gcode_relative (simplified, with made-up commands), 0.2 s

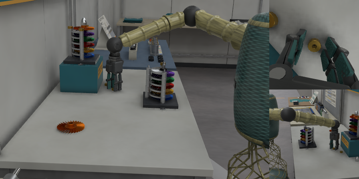R 795 -372 22, 0 -1 -100, -82 58 0, 44. Base. Camera 365 1388 579, 17 -94 -30, -98 -19 3

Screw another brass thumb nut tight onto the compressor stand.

G91 G1 X0.0 Y0.0 Z0.0 A0.0 B0.0 C-0.2 S43.6
